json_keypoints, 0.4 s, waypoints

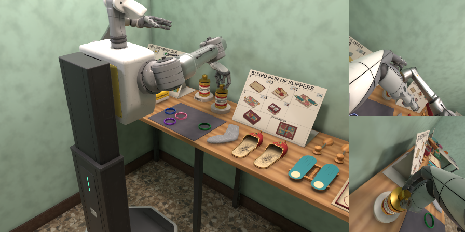R 733 -33 159, -1 0 -100, 12 -99 0, 25, tips 15 30 134, 26 70 135, 7 71 135, -12 47 60. L 508 214 514, 25 -96 -16, -95 -27 13, 104, tips 9 10 133, 25 -112 135, 6 -113 135, -11 -113 131. Base. Camera -659 -993 857, 63 61 -47, 69 -72 -1
{"right": {"points": [733.9, -32.6, 278.9, 730.6, -10.4, 158.9, 735.8, -54.7, 158.9], "thumb": [15.2, 29.7, 133.9], "index": [25.9, 70.5, 135.2], "middle": [6.9, 70.7, 135.2], "ring": [-11.5, 47.0, 60.1]}, "left": {"points": [477.7, 328.5, 532.9, 448.6, 197.1, 521.8, 566.6, 230.6, 505.5], "thumb": [8.8, 9.9, 133.1], "index": [24.9, -112.5, 134.8], "middle": [6.5, -112.5, 135.3], "ring": [-11.4, -113.2, 131.3]}, "base": [0.0, 0.0, 0.000]}

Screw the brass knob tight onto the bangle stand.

{"right": {"points": [734.8, -30.9, 279.8, 736.3, -16.3, 159.8, 732.8, -45.6, 159.9], "thumb": [16.0, 44.1, 130.0], "index": [24.7, 64.6, 133.4], "middle": [6.6, 63.1, 132.3], "ring": [-11.6, 47.1, 60.1]}, "left": {"points": [477.8, 328.2, 532.9, 448.7, 196.8, 521.7, 566.7, 230.3, 505.6]}, "base": [0.7, 0.3, 0.000]}
